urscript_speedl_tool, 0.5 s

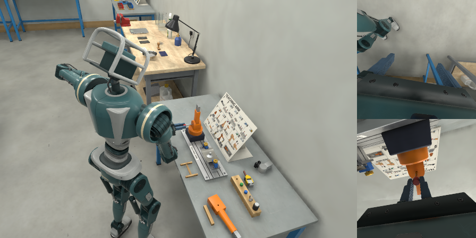R 85 1060 1265, 95 0 31, -31 0 95, 18. L -379 1026 1370, 0 100 0, -16 0 99, 110. Base. Camera 1956, 3 62 78, 100 -5 0

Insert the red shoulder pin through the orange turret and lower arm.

speedl(in_tool([0.000, 0.000, 0.024, 0.00, 0.00, 0.00]), a=5) # right
rq_move(253) # right
speedl(in_tool([0.000, 0.000, 0.000, 0.00, 0.00, 0.00]), a=5) # left
rq_move(0) # left
set_base([0.000, 0.000, 0.000])
